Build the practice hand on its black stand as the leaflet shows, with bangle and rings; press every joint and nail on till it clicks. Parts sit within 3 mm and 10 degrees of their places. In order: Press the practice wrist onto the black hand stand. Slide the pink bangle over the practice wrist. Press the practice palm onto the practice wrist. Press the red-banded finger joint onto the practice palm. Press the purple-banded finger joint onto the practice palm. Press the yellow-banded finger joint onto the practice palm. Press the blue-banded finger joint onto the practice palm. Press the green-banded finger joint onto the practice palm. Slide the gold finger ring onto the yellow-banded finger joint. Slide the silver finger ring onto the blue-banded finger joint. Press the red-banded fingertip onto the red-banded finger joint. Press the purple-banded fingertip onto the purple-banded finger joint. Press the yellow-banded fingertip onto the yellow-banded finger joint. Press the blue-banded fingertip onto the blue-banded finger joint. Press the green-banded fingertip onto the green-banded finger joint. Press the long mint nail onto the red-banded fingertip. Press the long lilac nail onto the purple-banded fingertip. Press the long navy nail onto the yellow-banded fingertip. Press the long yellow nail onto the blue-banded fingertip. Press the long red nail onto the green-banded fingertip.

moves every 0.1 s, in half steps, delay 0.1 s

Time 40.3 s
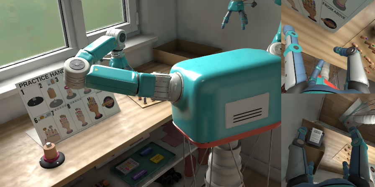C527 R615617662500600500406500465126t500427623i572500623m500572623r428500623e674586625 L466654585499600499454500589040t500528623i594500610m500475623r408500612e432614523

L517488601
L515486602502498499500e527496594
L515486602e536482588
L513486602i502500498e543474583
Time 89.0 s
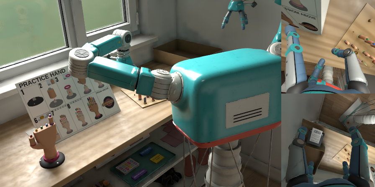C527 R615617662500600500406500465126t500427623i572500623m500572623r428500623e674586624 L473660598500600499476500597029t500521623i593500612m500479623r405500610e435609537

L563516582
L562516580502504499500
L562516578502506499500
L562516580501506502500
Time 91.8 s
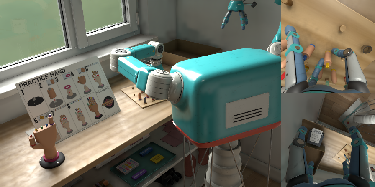C527 R615618662500600500406500465126t500427623i572500623m500572623r428500623e674586624 L509693647499600500485500599029t500521623i593500612m500479623r405500610e468630589

hold
Lt500495500m500504500
Lt500494500
Lm500504500
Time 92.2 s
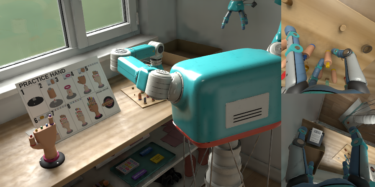C527 R615618662500600500406500465126t500427623i572500623m500572623r428500623e674586624 L509693647499600500485500599025t500519623i593500612m500480623r405500610e468630589

Lt500496500m500505500
hold
Lt500496498m500505498r499500499
Lt500488494i501500499m500515492r501500501
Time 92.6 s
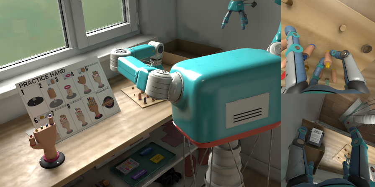C527 R615618662500600500406500465126t500427623i572500623m500572623r428500623e674586624 L509693647499600500485500599016t500514624i593500612m500484623r405500610e468630589

L500484500t500482490i498500501m500523486r504500503e502486501
L502470499i496500503r506500505
L501466498i496500503m500523486r506500505
L501472498t500486491i497500502m500522486r505500504
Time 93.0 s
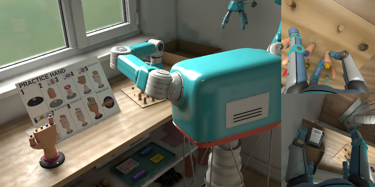C527 R615617662500600500406500465126t500427623i572500623m500572623r428500623e674586624 L510689647499600500485500599012t500511622i588500616m500486622r409500613e468627589

L499482498t500486492m500521488r505500503
Lt500487492m500520488
hold
Lt500487493i502500499m500519489r505500503
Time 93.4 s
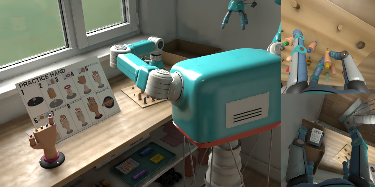C527 R615618662500600500406500465126t500427623i572500623m500572623r428500623e674586624 L509686647499600500485500599012t500511622i583500619m500486622r415500617e468625588

L499494498r506500503
L499484496500498500500t500488493r506500503
L496468493r504500502
L485450475m500518490r504500502
L469440457
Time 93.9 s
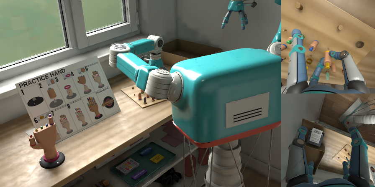C527 R615618662500600500406500465126t500427623i572500623m500572623r428500623e674586624 L509683646499600500484500599012t500511623i585500618m500486622r421500620e467624588

L454442440500498500500t500489493m500517490r503500501
L447450430500496500500
L441462423m500517491
L439470420498498501500t500487493m500519489
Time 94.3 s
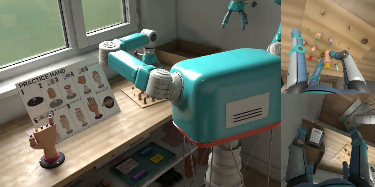C527 R615618662500600500406500465126t500427623i572500623m500572623r428500623e674586624 L500672634499600500483500599012t500512622i585500618m500486622r425500622e455617577

L437474418498496501500t500485491m500521487
L439474418m500522486
L439476418498496501500m500522487
L439476418
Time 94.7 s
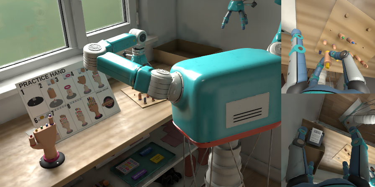C527 R615618662500600500406500465126t500427623i572500623m500572623r428500623e674586624 L486666617499600500481500598012t500511622i585500618m500486622r425500622e442613560

L437476418500498500500
L437476418500496500500
L437476418t500486492m500521488
L439476420498496501500
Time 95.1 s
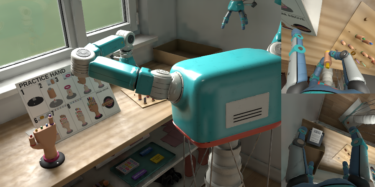C527 R615617662500600500406500465126t500427623i572500623m500572623r428500623e674586624 L472661599499600500478500598012t500511622i585500618m500486622r425500622e434610537

L439476420498496501500
L438476420500496500500t500487492m500519488
L437476418500496500500t500487493m500518489
L439476418t500488493m500517490
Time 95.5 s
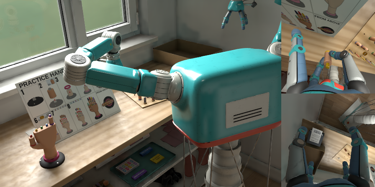C527 R615618662500600500406500465126t500427623i572500623m500572623r428500623e674586624 L458656582499600500475500597012t500512622i585500618m500486622r425500622e434607514

L439478418498498501500
L437478418498496501500e535496411
L438476420500496500500e536500421
L438476420500496500500
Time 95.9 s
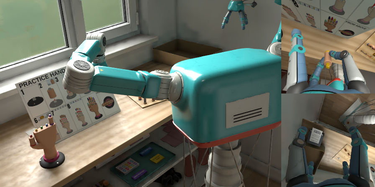C527 R615618662500600500406500465126t500427623i572500623m500572623r428500623e674586624 L444652564499600499473501596012t500512622i585500618m500486622r425500622e441605492

L437476418500496500500
L439478418498496501500
L438476420498496501500
L437476418
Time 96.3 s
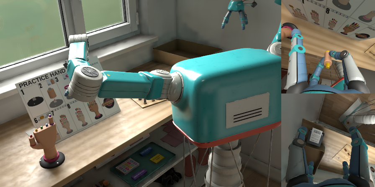C527 R615617662500600500406500465126t500427623i572500623m500572623r428500623e674586624 L430647546499600499470501595012t500512622i585500618m500486622r425500622e449605477

L439476418500496500500e526508468
L439476418
L438478420501498502500
L437478418499496502500
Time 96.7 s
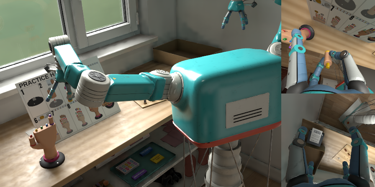C527 R615618662500600500406500465126t500427623i572500623m500572623r428500623e674586624 L417642528500600499468501595012t500512622i585500618m500486622r425500622e455606470

L439480418
L437484418500498500500
L438494422500498500500
L444504429498496501500
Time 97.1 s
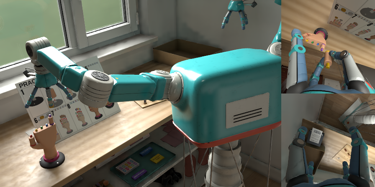C527 R615617662500600500406500465126t500427623i572500623m500572623r428500623e674586624 L403638510500600499466501594012t500512622i585500618m500486622r425500622e458605468

L454520442
L467536457
L483542476
L493538490501498502500
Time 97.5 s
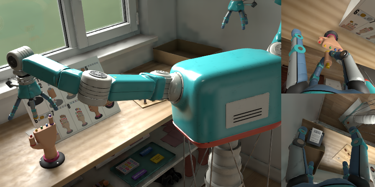C527 R615617662500600500406500465126t500427623i572500623m500572623r428500623e674586624 L392643498500600498464502593012t500512622i585500618m500486622r425500622e457605469

L499528498
L500518500
L500508500
hold
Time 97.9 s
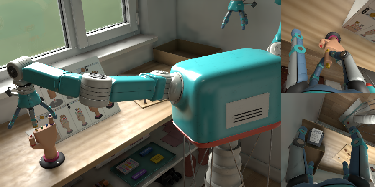C527 R615617662500600500406500465126t500427623i572500623m500572623r428500623e674586624 L391650496499600498463501593012t500512622i585500618m500486622r425500622e457606468

hold
L501500498
L501504496502500501500
L501504498
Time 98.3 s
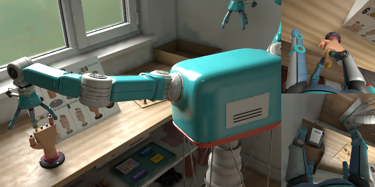C527 R615617662500600500406500465126t500427623i572500623m500572623r428500623e674586624 L391651496499600499463501593012t500512622i585500618m500486622r425500622e458606468

L501504498
L499504498
L500506500
L500506500
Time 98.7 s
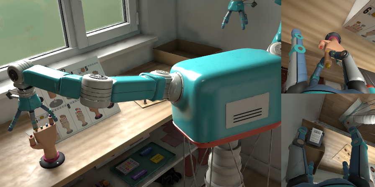C527 R615617662500600500406500465126t500427623i572500623m500572623r428500623e674586624 L391652496499600500463500593012t500512622i585500618m500486622r425500622e458606467

L501506498
hold
hold
hold
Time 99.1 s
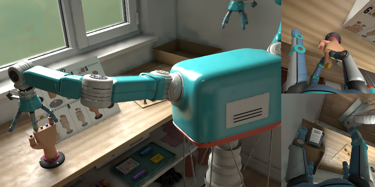C527 R615617662500600500406500465126t500427623i572500623m500572623r428500623e674586624 L392653496498600500463500593012t500512622i585500618m500487622r425500622e458607467

L500506500t500487492m500518489
L500512500
L499516498
L499516498t500484491m500522487
L499518498t500481488m500526483
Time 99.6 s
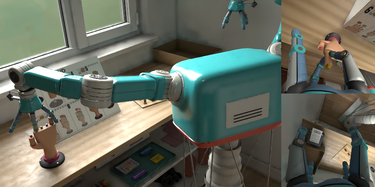C527 R615618662500600500406500465126t500427623i572500623m500572623r428500623e674586624 L392654496498600500463500593011t500511622i585500618m500487621r425500622e458607467

L499520498t500479486m500529479
L499514498
Lt500479486
L500506500t500478485m500530479
L499498498t500477484m500531477
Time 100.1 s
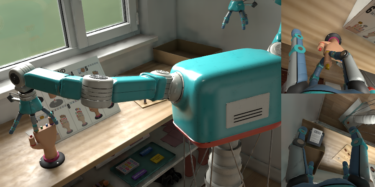C527 R615618662500600500406500465126t500427623i572500623m500572623r428500623e674586624 L391655496498600500463499593011t500511622i585500618m500487621r425500622e458607467

L499498498
L501498498
hold
Lt500478485m500530478
Lt500483490m500524485
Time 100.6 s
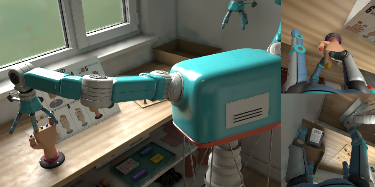C527 R615617662500600500406500465126t500427623i572500623m500572623r428500623e674586624 L391655496499600500463500593011t500511622i585500618m500487621r425500622e458607467

Lt500494497m500509496
Lt500501500m500499500
Lt500502500m500498500
L500500500t500503500m500497500
Lt500503499m500497500
Lt500503499i501500500m500497500r499500499
Lt500504500i504500497r493500497
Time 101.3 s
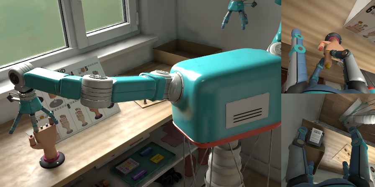C527 R615617662500600500406500465126t500427623i572500623m500572623r428500623e674586624 L391655496499600499463500593018t500515622i585500618m500484622r425500622e458607467

Li507500494m500498501r486500493
Lt500503501m500498501r487500493
L500496500m500498501r489500493
L500484500t500502501i504500497m500498501r493500494
